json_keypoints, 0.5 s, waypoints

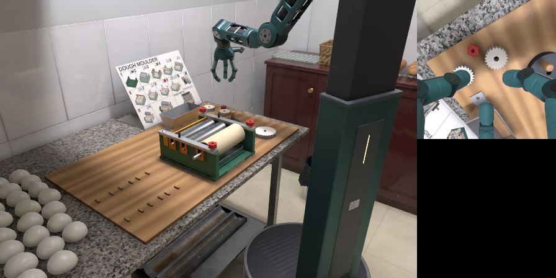R 572 77 185, -2 -3 -100, -81 58 0, 43, tips 0 -30 152, 26 15 152, -25 15 152. Base. Camera -788 871 644, 80 -41 -44, -46 -89 -1
{"arm": {"points": [573.7, 80.3, 305.0, 597.3, 58.5, 185.2, 546.2, 95.1, 185.0], "thumb": [0.0, -30.0, 152.3], "index": [25.8, 14.9, 152.1], "middle": [-25.5, 14.7, 152.0]}, "base": [0.0, 0.0, 0.000]}

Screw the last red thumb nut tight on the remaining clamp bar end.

{"arm": {"points": [600.1, 63.8, 308.0, 625.7, 44.4, 188.1, 575.1, 81.8, 187.8], "thumb": [0.0, -29.8, 151.8], "index": [25.8, 15.3, 152.1], "middle": [-25.6, 14.7, 151.9]}}
